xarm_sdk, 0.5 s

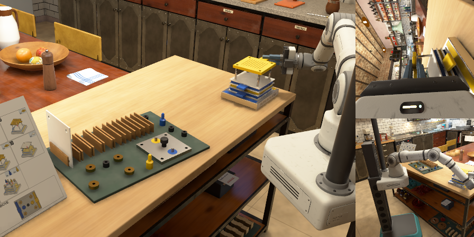R 749 -182 147, 49 87 -5, -1 -5 -100, 10. Base. Camera -692 854 775, 80 -36 -48, -38 -92 5
arm.set_servo_cartesian([748.7, -182.1, 146.6, -92.6, -0.7, -29.6])
arm.set_gripper_position(74)
base.move(0.0, 0.0, 0.0)

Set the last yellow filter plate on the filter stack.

arm.set_servo_cartesian([749.0, -181.0, 119.5, -92.2, -0.4, -29.6])
arm.set_gripper_position(3)
